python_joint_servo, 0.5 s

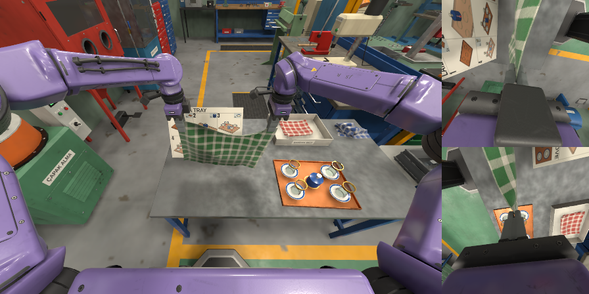R joints 127 35 58 87 88 102 -79, 549 -192 1155, 0 0 -100, 100 -2 0, 2. L joints 141 16 34 85 -10 -84 -34, 550 151 1153, 0 -1 -100, -100 1 0, 6. Torso joints 829. Base. Head 0 50. Camera 128 0 1540, 64 0 -77, 0 -100 0
right.servo_j([2.211, 0.618, 1.019, 1.511, 1.538, 1.777, -1.385])
right.gripper.move(0.002)
left.servo_j([2.462, 0.288, 0.593, 1.478, -0.174, -1.460, -0.592])
left.gripper.move(0.006)
torso.move(0.829)
base.move(0.000, 0.000, 0.000)
head.move(0.002, 0.872)

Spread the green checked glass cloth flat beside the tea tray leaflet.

right.servo_j([2.209, 0.618, 1.018, 1.509, 1.538, 1.774, -1.391])
right.gripper.move(0.005)
left.servo_j([2.461, 0.283, 0.591, 1.472, -0.172, -1.468, -0.590])
left.gripper.move(0.000)
